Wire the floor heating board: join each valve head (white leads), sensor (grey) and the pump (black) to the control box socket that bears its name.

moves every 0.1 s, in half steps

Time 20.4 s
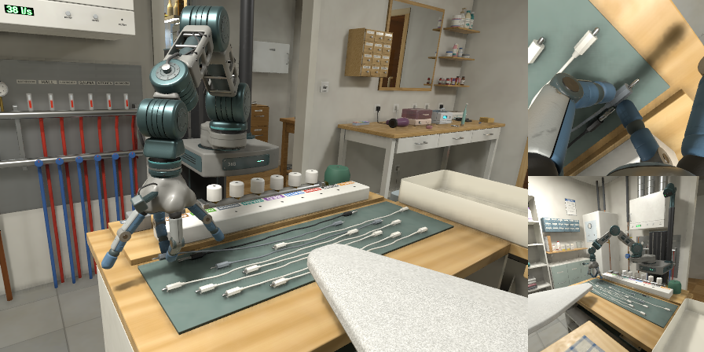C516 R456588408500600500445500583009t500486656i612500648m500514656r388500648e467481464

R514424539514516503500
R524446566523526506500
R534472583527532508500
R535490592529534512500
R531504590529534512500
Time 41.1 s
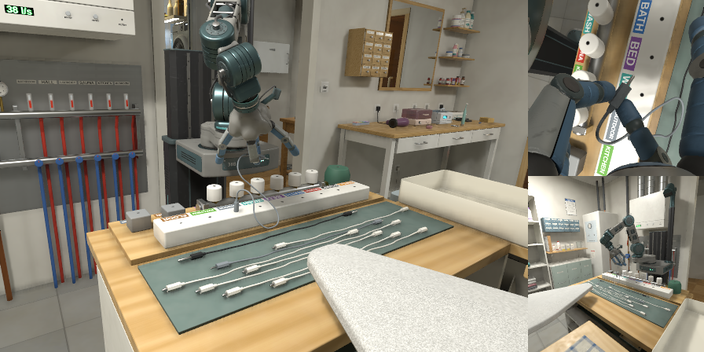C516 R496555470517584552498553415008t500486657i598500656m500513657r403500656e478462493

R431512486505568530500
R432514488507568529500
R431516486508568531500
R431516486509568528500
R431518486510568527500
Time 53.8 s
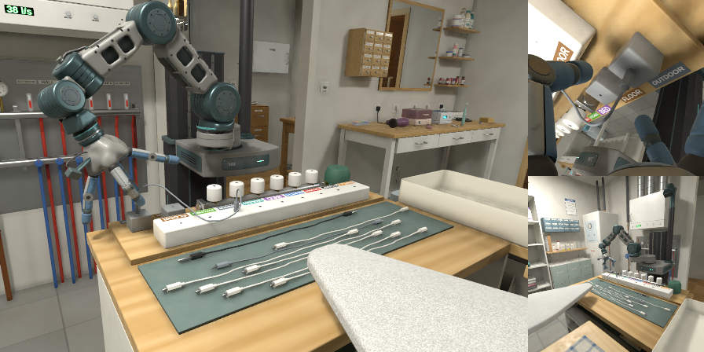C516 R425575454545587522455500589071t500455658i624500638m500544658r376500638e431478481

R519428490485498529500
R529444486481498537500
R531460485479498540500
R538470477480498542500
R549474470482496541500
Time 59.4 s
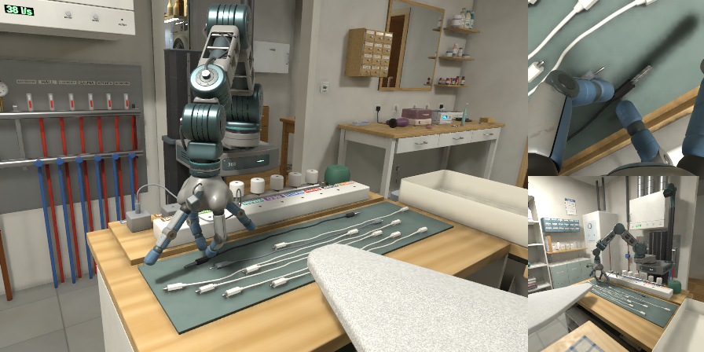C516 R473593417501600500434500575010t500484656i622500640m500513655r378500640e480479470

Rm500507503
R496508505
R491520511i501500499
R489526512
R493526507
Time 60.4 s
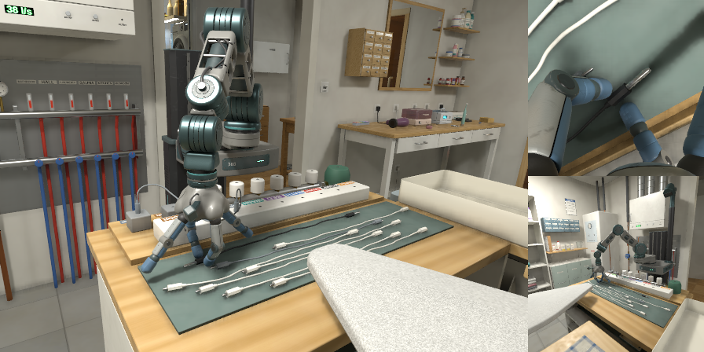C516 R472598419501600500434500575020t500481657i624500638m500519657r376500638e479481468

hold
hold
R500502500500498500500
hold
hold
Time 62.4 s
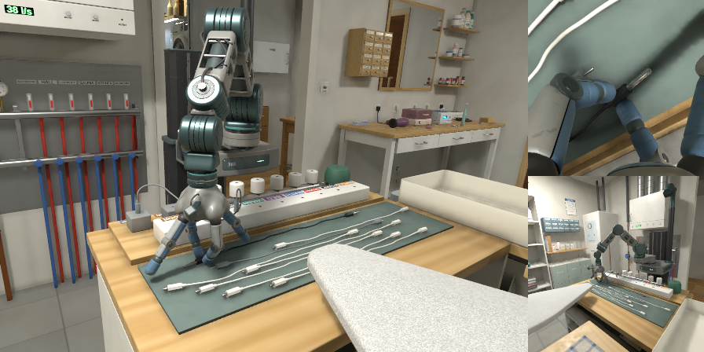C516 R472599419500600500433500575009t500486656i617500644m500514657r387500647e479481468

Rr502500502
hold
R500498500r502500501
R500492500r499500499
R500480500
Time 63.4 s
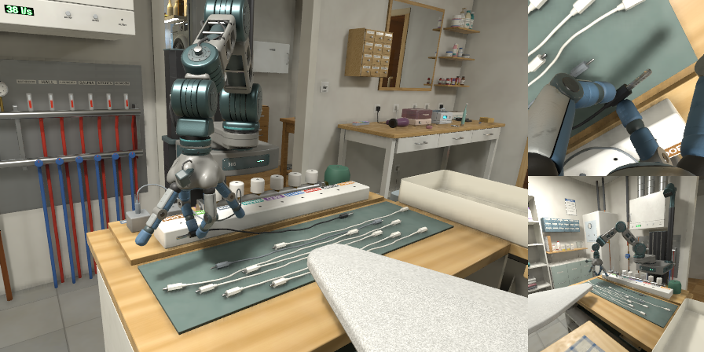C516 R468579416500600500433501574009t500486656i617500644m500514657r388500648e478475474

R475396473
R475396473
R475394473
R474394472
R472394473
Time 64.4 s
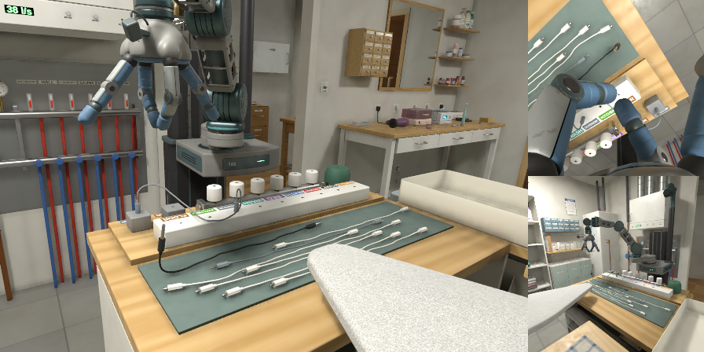C516 R455522402500600500433500574004t500488656i617500644m500510656r389500648e467472473

R477406494502502499500t500502502i507500494m500499502r487500490
R484422513503506501500m500499502
R497468528506510501500t500503501m500498502
R505522537508512502500t500505500m500496500e531478532
R514546536508510502500t500504498i500500499m500496498r500500499
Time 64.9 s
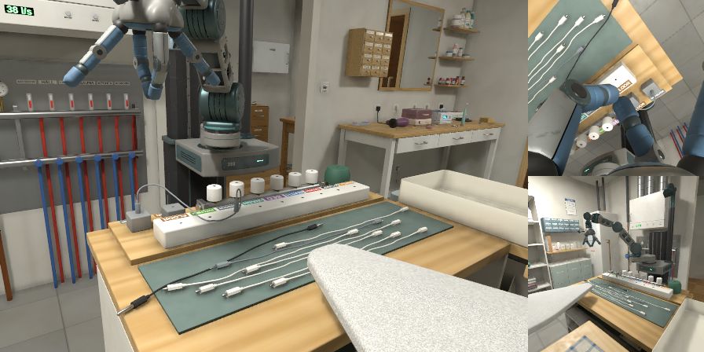C516 R453514408500600504439497579000t500492658i624500639m500508658r376500638e464474471

R514530522t500504498i497500502m500494497r503500503
Rt500504498i494500505m500494497r506500505
Rr507500505
Ri496500504r506500505
Ri494500504r506500505
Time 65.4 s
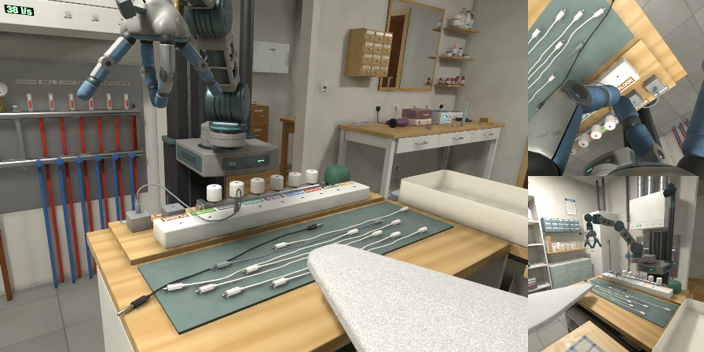C516 R454516409499600505440496580000t500493657i618500644m500508658r384500645e467472474

R498500501i495500504
hold
Rt500503498i497500502m500495497r500500499
Ri498500501r499500499
Rr500500499
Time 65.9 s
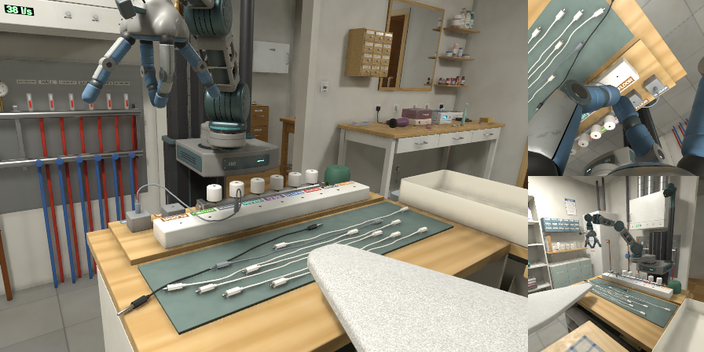C516 R454516409499600505440496580000t500493657i612500648m500508657r387500647e467472474

Rt500502499r502500501
Rm500496498
hold
R508506504500492500500
R528522517499468498500t500497499i504500497m500502499r496500498
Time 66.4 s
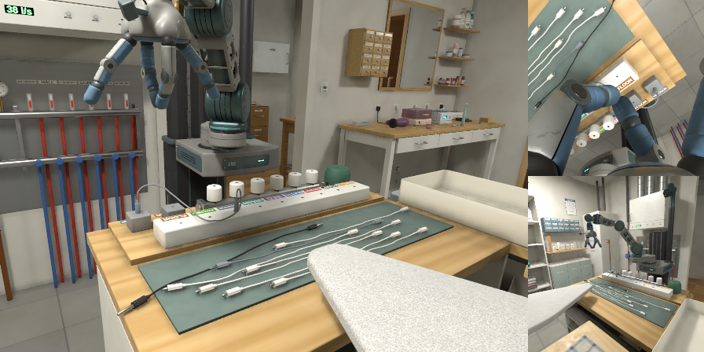C516 R455517410499600505436496577000t500492657i612500648m500508657r388500647e468472475

R549536530499448498500t500490500i509500493m500509500r492500494
R559542535501438497500t500488500i512500491m500512500r489500492
R559544535501438497500i508500494r491500493
R559548535499436496500i505500496
R566550542499432496500
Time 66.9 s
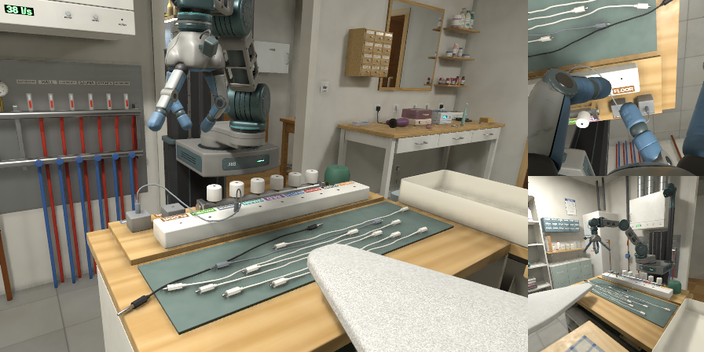C516 R471529419499600503404498529021t500480657i624500638m500520657r377500639e479471483

R562550543501430497500e534544511
R559554542501430497500t500501500e529550512
R563554540501430497500e533548521
R566552542501430497500m500499500
R566554542501430497500
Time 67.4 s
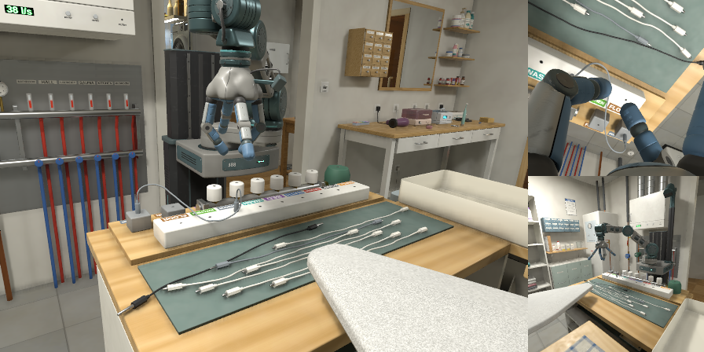C516 R488542430499600502406500465021t500481657i624500638m500520657r376500638e488484488

R564552539502430499500
R565552541502430499500e535552542
R565552541502430499500e536550555
R565552543501430497500e530554552
R564554539499430498500e526556543
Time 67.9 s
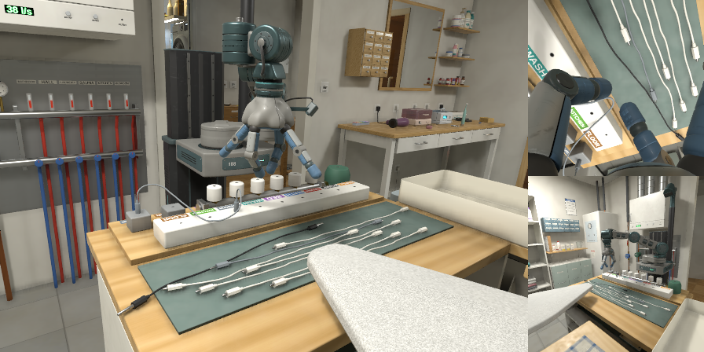C516 R505557440500600502447502415020t500481657i624500638m500519657r376500638e496498499

R564552539499430498500e524552537
R565552541500430500500e526552536
R565552541500430500500e525552538
R565554541499430498500e523558538
R565556541499430498500e523558531
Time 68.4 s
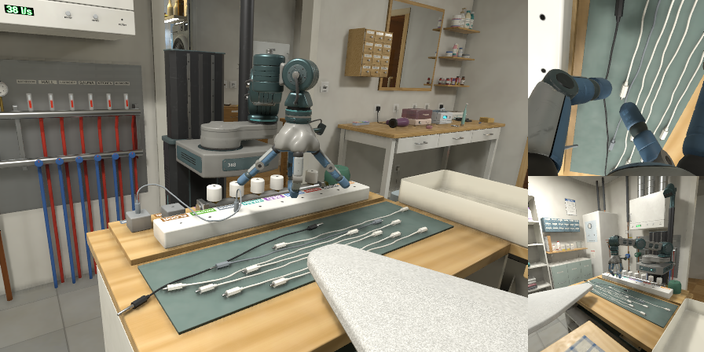C516 R522571451500600501509501400020t500481657i624500638m500519657r376500638e503512508

R564556539499430498500
R563558537498430501500e525562524
R560562537498434501500
R549560530499448498500
R528548517501470497500e508546516
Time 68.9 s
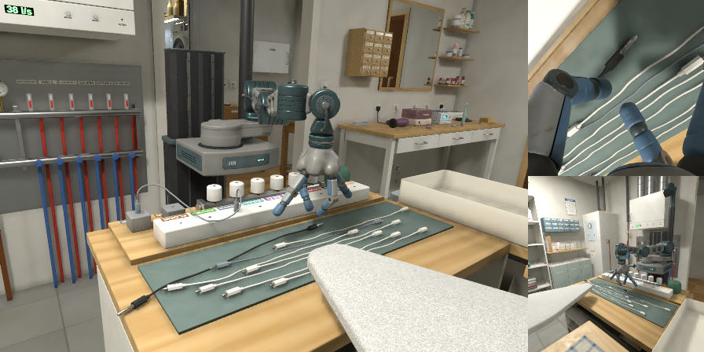C516 R537586460500600500561500421020t500481657i624500638m500519657r376500638e509529514

R512524507500488500500
R502504503500498500500
hold
hold
hold
hold
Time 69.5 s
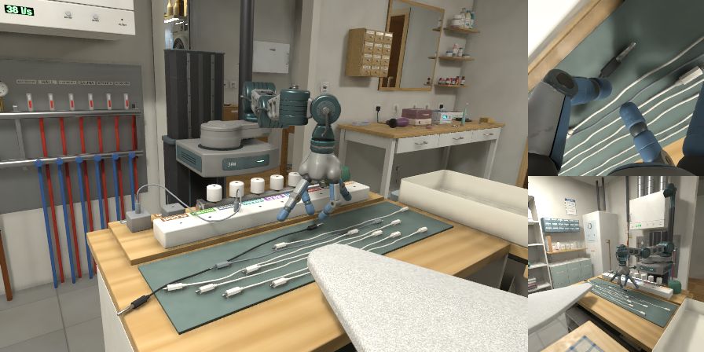C516 R538588460500600500563500422020t500481657i624500638m500519657r376500638e510531515

hold
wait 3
R501466497
R502432496
R502416496
R502424496
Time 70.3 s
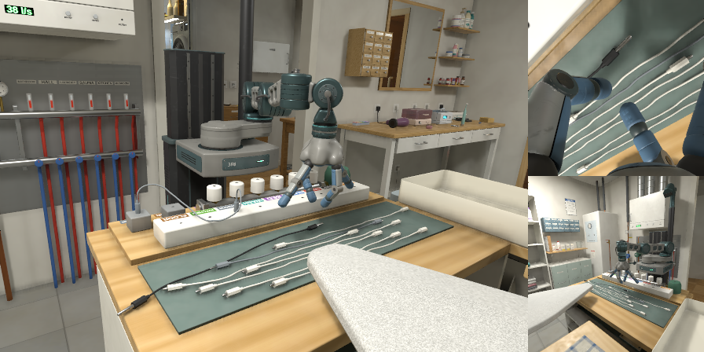C516 R538577460500600500563500422020t500481657i624500638m500519657r376500638e510520515

R502452496
R502482499
hold
hold
hold
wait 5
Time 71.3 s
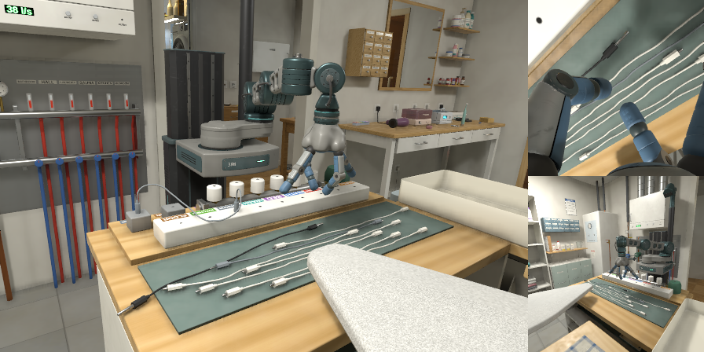C516 R539570459500600500563500422020t500481657i624500638m500519657r376500638e511514515

R498500501501502502500
R498502501504504502500
R498504504508508502500
R496506505512512504500
R494506506515516504500
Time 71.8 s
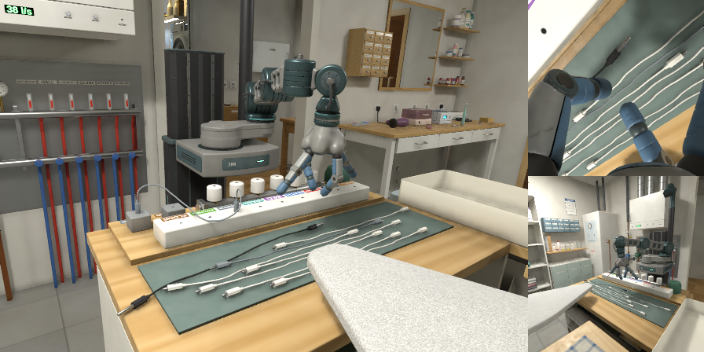C516 R538571460498600507557507418020t500481657i624500638m500519657r376500638e511512513

R493508512519518507500
R489508517522520507500e508466490
R486508522524522511500e511460491
R483508528527524511500e510456486
R485506532528526513500e512454485
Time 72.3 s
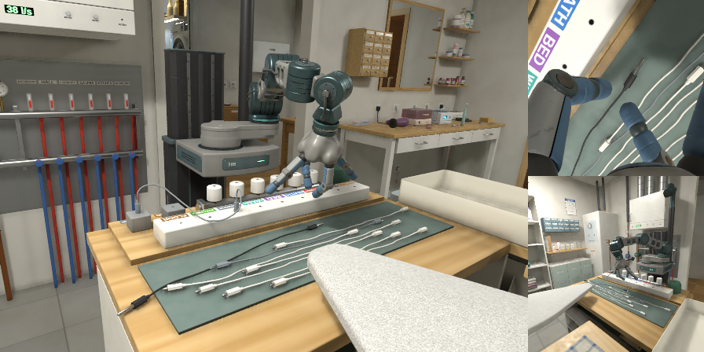C516 R534574467494595530538530412020t500481657i624500638m500519657r376500638e514502510

R497504531523522509500
R517500525517514501500e516448487
R533500514510506493500e524440489
R539502505502498489500e521436491
R534506504497496488500e516436494
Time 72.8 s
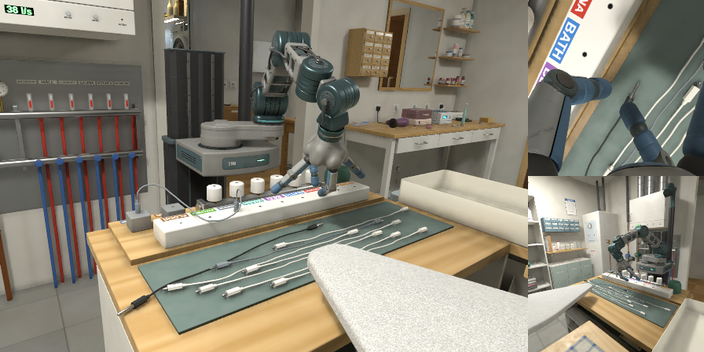C516 R541574472499592540532538413020t500481657i624500638m500519657r376500638e518488506

R519508507493494490500e509440499
R504510507490492492500e502442503
R498514504487490494500e499448506
R494518499481486493500e496454505
R494518492477482494500e494458509
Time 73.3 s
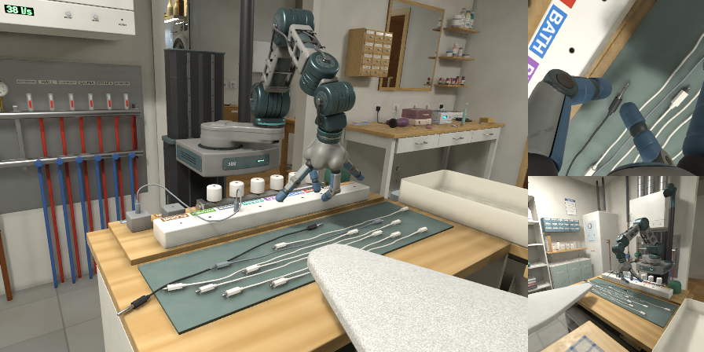C516 R542579472502596528543525413020t500481657i624500638m500519657r376500638e519474506

R492516488475480495500e491464511
R488514489473480496500e488470511
R482512488476480497500e484474513
R479508490478480500500e485478510
R478508493481482501500e485484510
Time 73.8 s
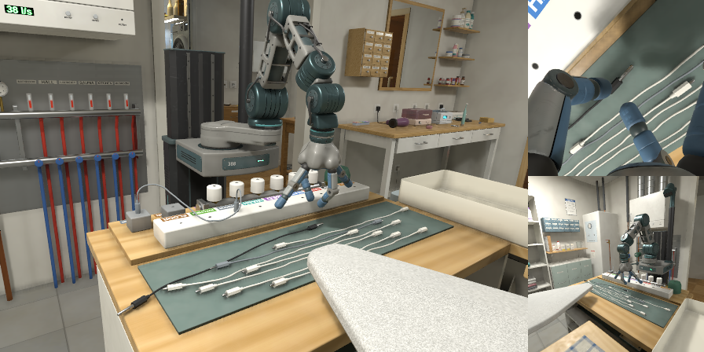C516 R538582468501600508559506420020t500481657i624500638m500519657r376500638e516466509

R481506493484486501500e486488507
R484502494488490501500
R488500496494494502500
R494500499
R498502501498498501500
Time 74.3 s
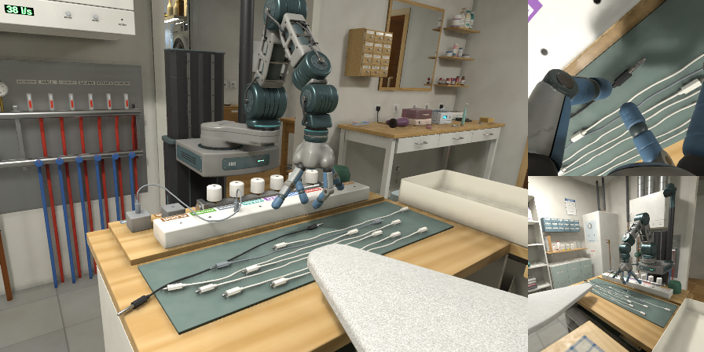C516 R535583467500600500565500424020t500481657i624500638m500519657r376500638e514464510

hold
R500500500
hold
hold
R500518500500502500500
R500540500502504499500
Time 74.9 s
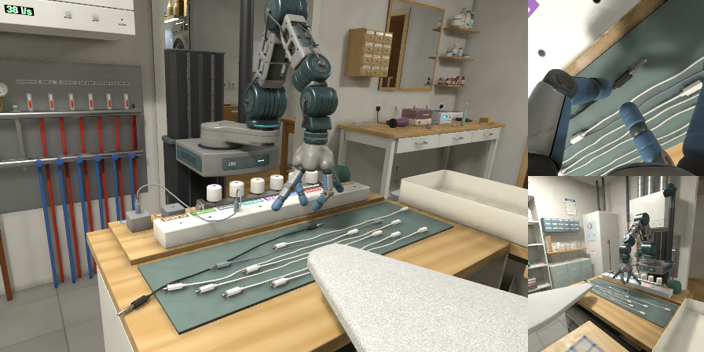C516 R534585467500600500564500423020t500481657i624500638m500519657r376500638e514464509

R499548498
R499542498
R500524500
R501508502
hold
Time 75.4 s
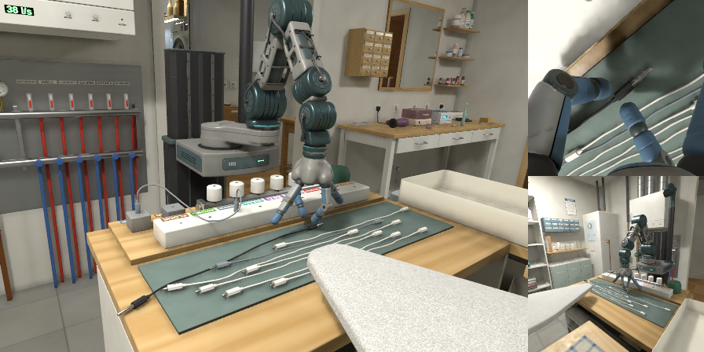C516 R535593467500600501564500423020t500481657i624500638m500519657r376500638e517468503

R500500500
hold
R502504496
R509516489
R512526485500498500500
R508528490
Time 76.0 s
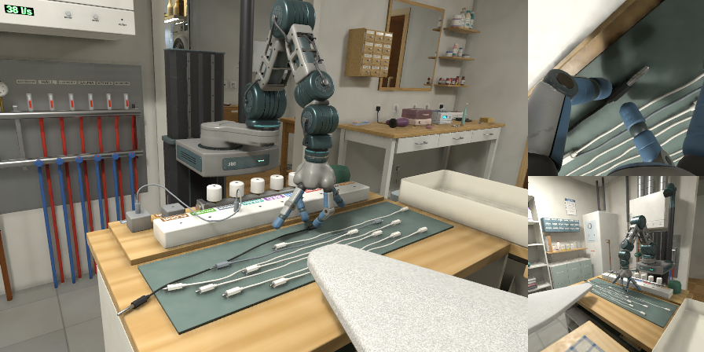C516 R536596465500600501564500423020t500481657i624500638m500519657r376500638e519470500

R501522497
hold
hold
Rt500503500m500498500
Rt500504500m500496500
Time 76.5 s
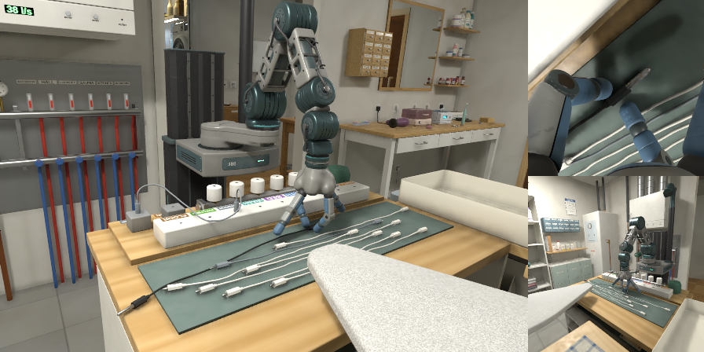C516 R536599464500600500564500424018t500482657i624500638m500519657r376500638e519472498

Rt500504500
Rt500501500m500498500
Rt500503499i499500501m500495498r501500501
R500502500i496500503r503500503
Ri495500504r505500504
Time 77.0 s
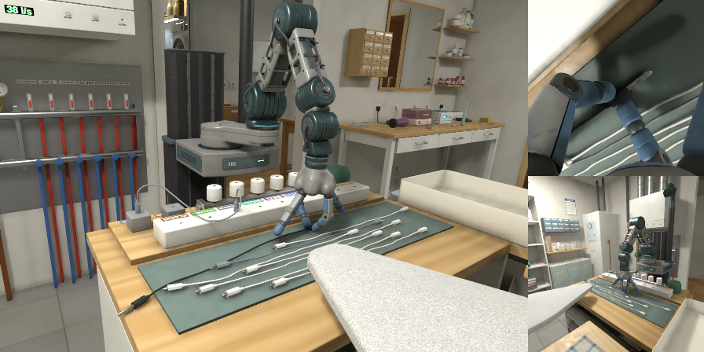C516 R536599465500600501564500423010t500486657i622500640m500514656r378500640e519472498

Ri494500505r505500504
Ri493500505r504500503
Ri494500505r506500505
Ri495500504r506500505
hold
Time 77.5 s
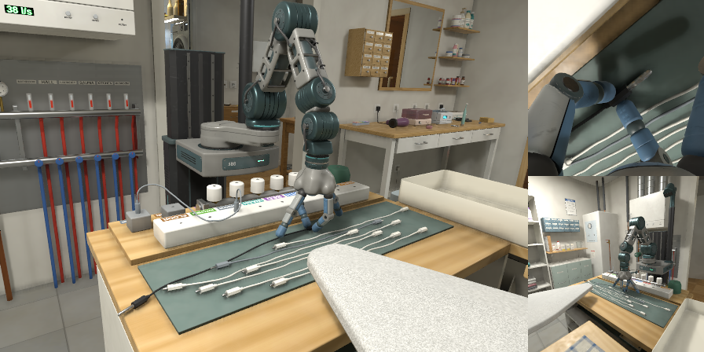C516 R536599464500600501564500423009t500486657i613500647m500514656r386500647e519472498

Ri498500501r501500500
Rr498500498
R500498500r499500499
R500494500r502500501
R500486500
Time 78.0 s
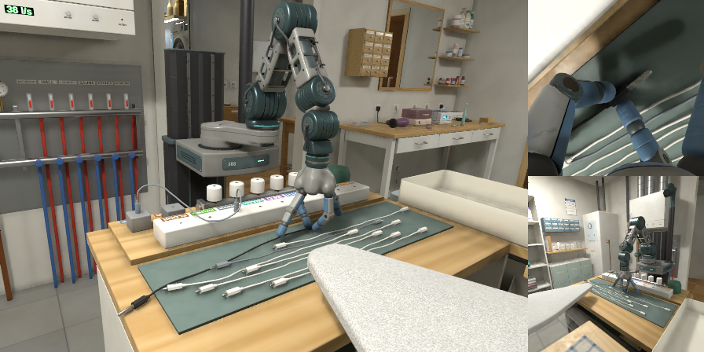C516 R536598464500600500564500423009t500486657i612500648m500514656r387500647e519471498

R500474500
R510458501
R534440497
R557428496
R570420497
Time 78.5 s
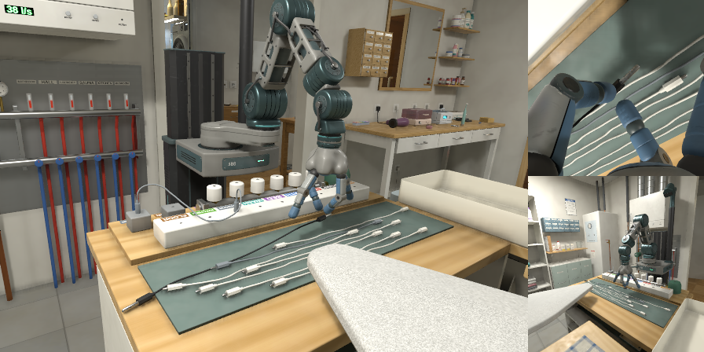C516 R545583464500600500564500424007t500487656i612500648m500513656r389500648e518467506

R573416495
R575412494500500500500
R576412495t500503501i512500490m500499502r487500490
R576414495
R575414494t500503501i510500492m500498502
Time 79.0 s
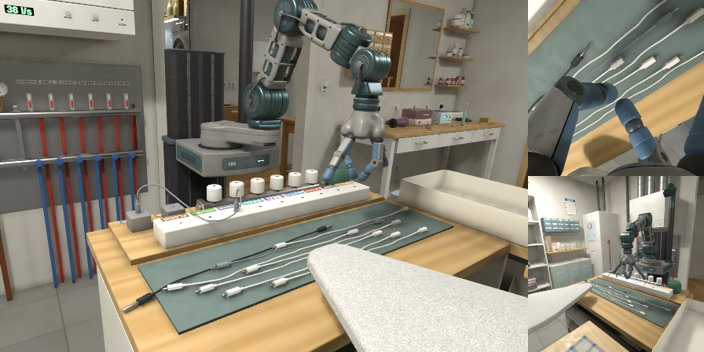C516 R564560462500600500564500423004t500489657i621500640m500512657r378500640e521465513

R576414495t500504500m500496500
R572420496t500505500m500495500
R544450497t500501499m500498499
Rt500503498i496500503m500494497r504500503
Rt500504498i495500505r506500505
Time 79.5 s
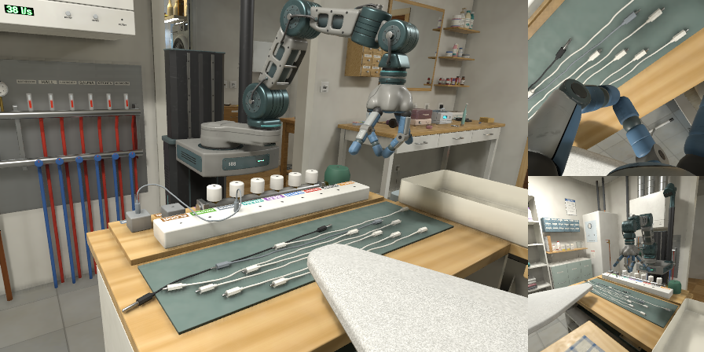C516 R576547462500600500564500424000t500492657i622500639m500508657r378500640e526467512

R500502500t500504499i495500505r507500506
Ri495500505r505500504
R491510501t500502499i495500503
R468532502t500497499i500500499m500501499r499500499
R446556502500498500500t500491500i505500495m500508500r494500495
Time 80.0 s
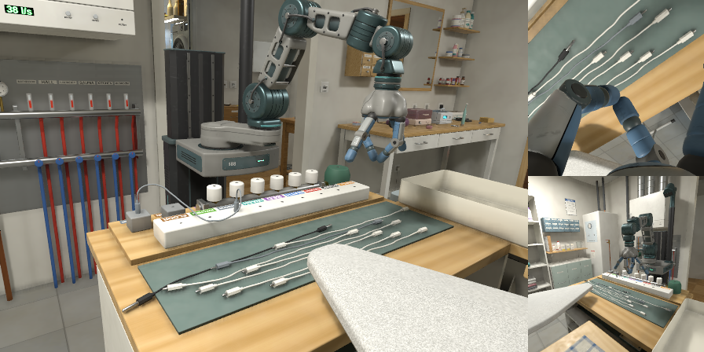C516 R572551462500600500565500424000t500491657i617500644m500509657r383500644e525467513

R435570503t500488500i507500494m500511500r492500494
R431574505500498500500i506500496
R431576505500498500500i502500499
R431576505498498501500i501500499
R431576505498498501500
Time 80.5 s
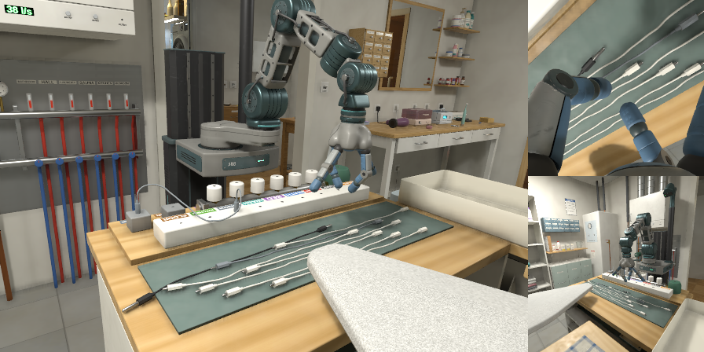C516 R554572463500600500566500425021t500480657i623500639m500519657r376500638e519465512

R434576505500498500500
R438578505500498500500
R449576503
R466566503
R482548502
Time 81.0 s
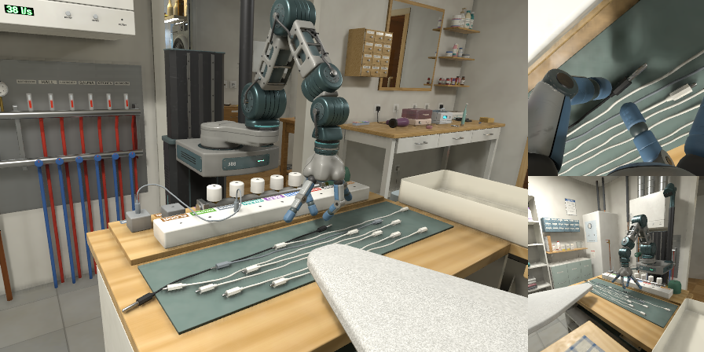C516 R541591464500600500567500426021t500480657i624500638m500520657r376500638e519468503

R494524502
R498508501500498500500
hold
hold
R506510494
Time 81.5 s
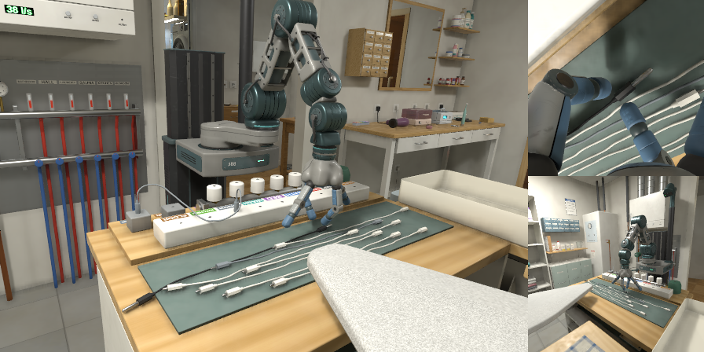C516 R540593464500600500568500426021t500480657i624500638m500520657r376500638e519469501

R509520489
R506520491
R502514496
R494506506
R491502511
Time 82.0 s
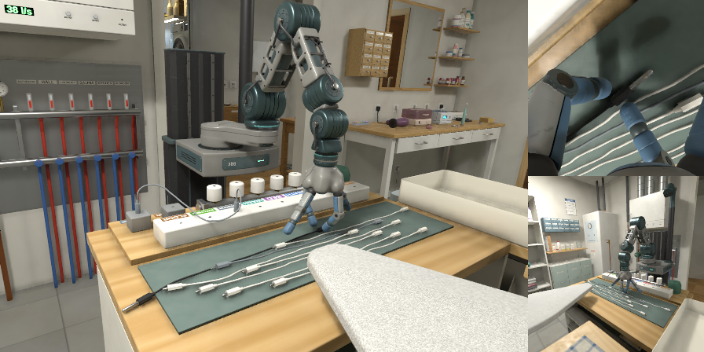C516 R541597464500600500568500426021t500480657i624500638m500520657r376500638e521472498

R488500515
R489500512
R495500503
R504504495
R506510494
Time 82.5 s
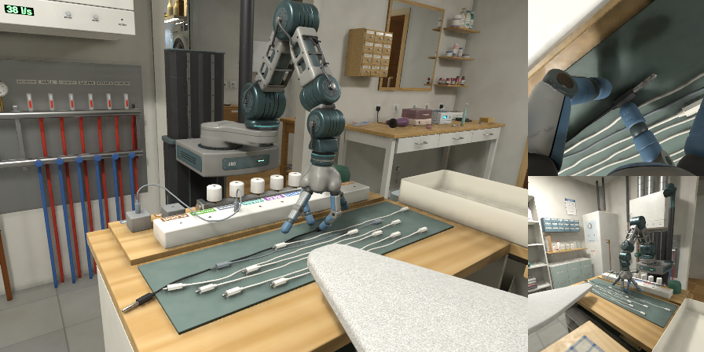C516 R540597465500600500568500426021t500480657i624500638m500519657r376500638e520471498

R503512498m500500501
R500508500
hold
hold
R498500501
R500498500
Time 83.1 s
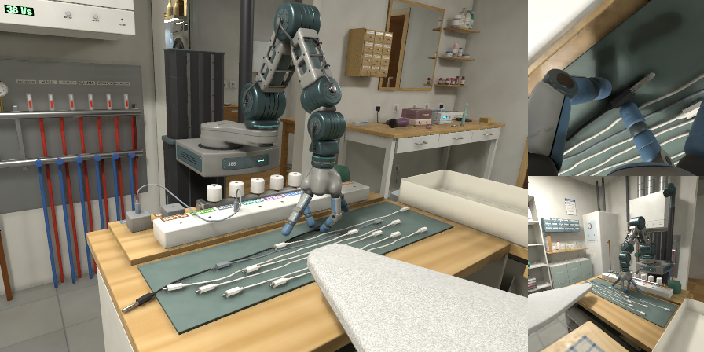C516 R540598465500600500568500426021t500480657i624500638m500520658r376500638e521472497

R501498497
R504498495
R502502496
R502504499
hold
Rm500501500
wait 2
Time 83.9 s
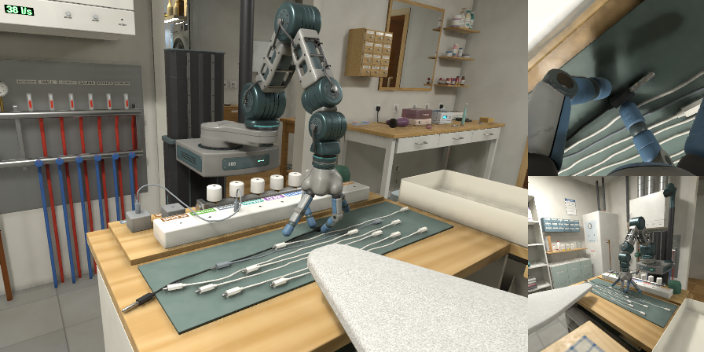C516 R541599464500600500568500426020t500480657i624500638m500519657r376500638e521472497

Rt500504500m500495500
hold
Rt500505500
Rt500502499m500495498
Rt500505498i497500503m500490496r503500503
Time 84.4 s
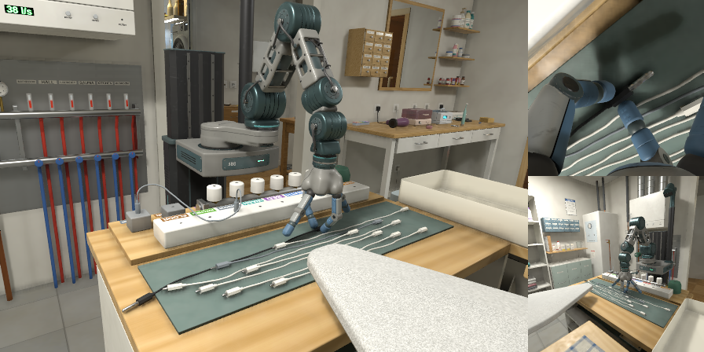C516 R541599464500600500568500426011t500486657i624500638m500515657r376500638e521472497

Ri494500505m500491496r507500506
Ri493500506r507500506
Ri493500505r507500505
Ri493500505r507500505
Ri493500505r507500505
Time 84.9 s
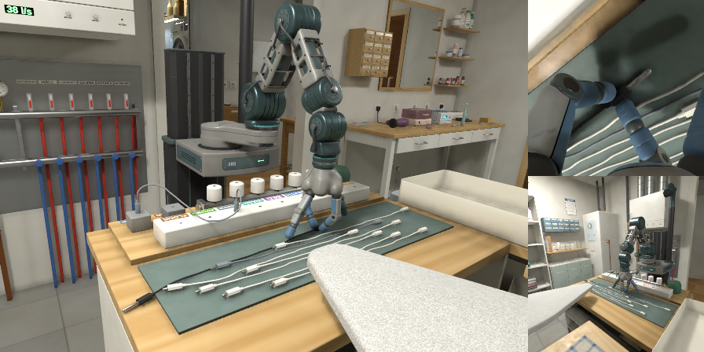C516 R541599464500600500568500426008t500486657i614500646m500513657r386500646e521472497

Ri494500504r507500505
Rt500504498i494500504m500494497r507500505
R500496500i493500504m500493497r507500504
R500490500i494500504r505500503
R500476500t500503499i495500503m500494497
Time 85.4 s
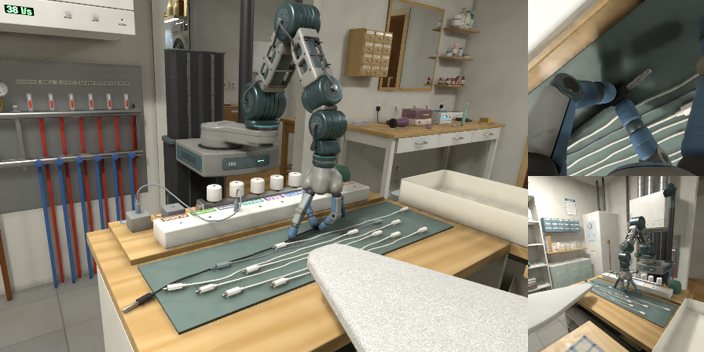C516 R541597464500600500568500426007t500487656i605500652m500513657r396500653e521472498

R500462500
R499442503
R501426509502498503500t500504498i501500500r500500499
R507428532507490510500
R511442557512484518500
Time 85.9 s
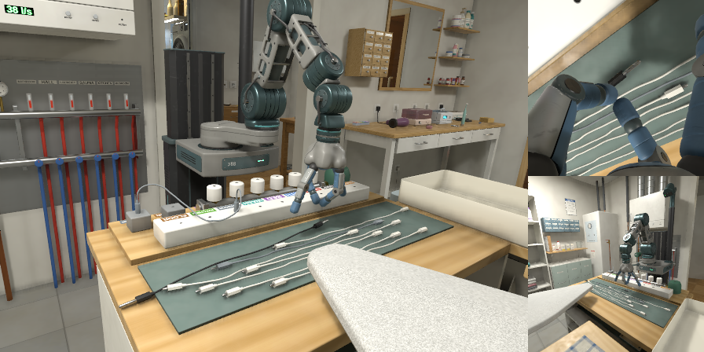C516 R541581468496600503571505430000t500490655i604500653m500508654r397500652e517465508

R515468577518478524500m500497498
R516490585519476526500t500500502i520500485m500502503r479500486
R515504581521476524500
R513512573519480521500t500501502m500501503
R508520552514486514500t500503501i506500495m500498501
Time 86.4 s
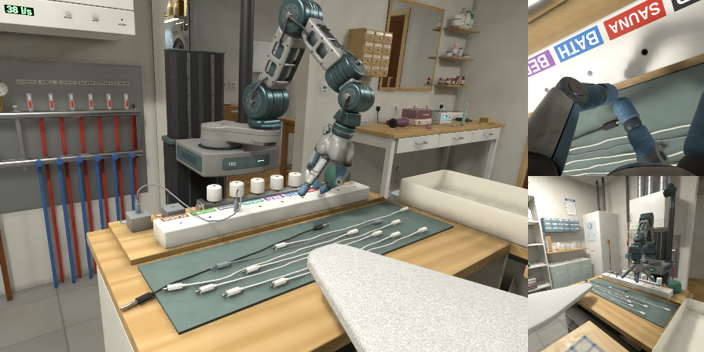C516 R544579487476596515579528446001t500490657i622500640m500510657r378500640e525466515

R505526533509492511500t500504500m500496500
R502518513505496504500t500502499m500497499
Rt500506497i497500503m500492496r502500502
Rt500504498i495500504m500494497r504500504
R500500500500500500500t500503499i495500504m500495498
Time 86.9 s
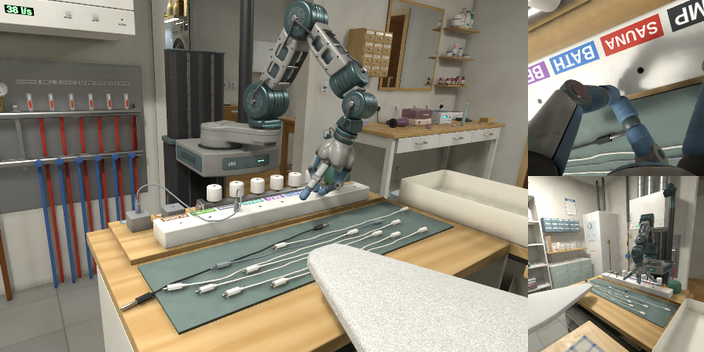C516 R545583492471594518580534450000t500492657i621500641m500508657r379500641e529468514

Rt500499500i499500501m500500499r502500501
Rt500492500i503500498m500507500r498500498
Rt500489500i504500496m500511500r496500496
Rm500510500
Rt500495500i502500498r498500498
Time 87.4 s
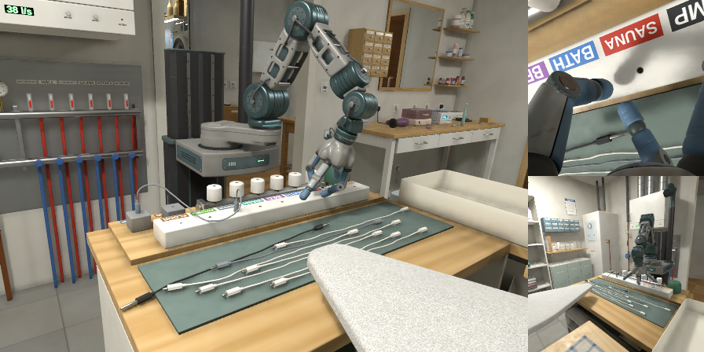C516 R545583492471594518580534450017t500482658i623500639m500518657r377500638e529468514

Rm500503500
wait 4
R500498500
R500490500
R499456498499500498500
R498426497496502493500
